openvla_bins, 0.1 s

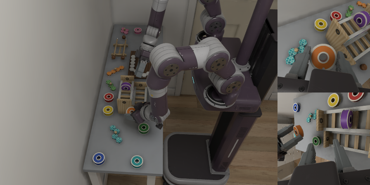R -2 -93 1285, -33 92 20, -15 -26 96, 40. L -31 92 1205, -51 5 86, 68 -58 44, 55. Base. Camera 1106, 0 -66 -75

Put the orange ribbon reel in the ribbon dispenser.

132 125 125 115 126 122 108 133 116 131 132 132 141 122 128 128 128
